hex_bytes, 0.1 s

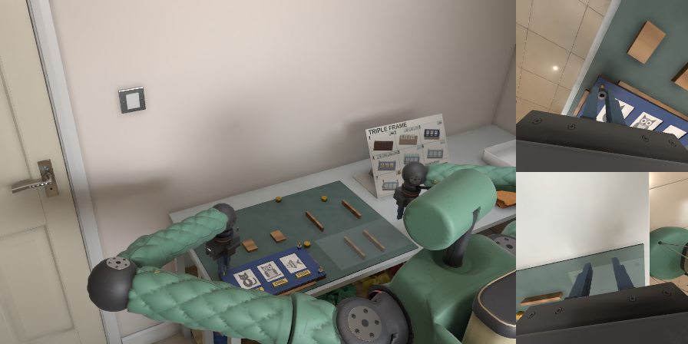R 575 1117 1447, -1 100 0, 46 0 -89, 36. L -100 1125 1190, 0 100 0, 74 0 68, 14. Base. Camera 1188, 1 53 85, 100 -1 0

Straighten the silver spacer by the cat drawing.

800800800800800800ABC7FD80284D800800800EA5800800800
